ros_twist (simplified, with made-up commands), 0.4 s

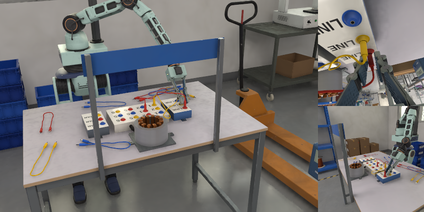R 576 443 881, 66 0 -75, 1 100 0, 19. Base. Camera 1983 -203 1546, -86 31 -41, 35 94 -3

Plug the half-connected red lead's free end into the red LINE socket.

twist: {linear: {x: 0.006, y: 0.002, z: 0.008}, angular: {x: 0.01, y: 0.39, z: 0.00}}
gripper: {position: 0.019}
cmd_vel: {linear: {x: 0.000, y: 0.000}, angular: {z: 0.000}}
